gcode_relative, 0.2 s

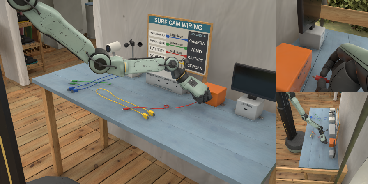R 824 -281 839, 44 13 -89, 28 -96 0, 0, tips 23 42 129, 25 67 131, 8 54 76, -14 52 67. Base. Camera -88 -1258 1491, 44 80 -42, 88 -48 0

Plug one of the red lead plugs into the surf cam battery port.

G91 G1 X0.7 Y0.8 Z-0.4 A0.0 B0.2 C0.1 S0.3
M100 (thumb) -1.0 -5.0 3.0
M100 (index) -1.0 4.9 3.9
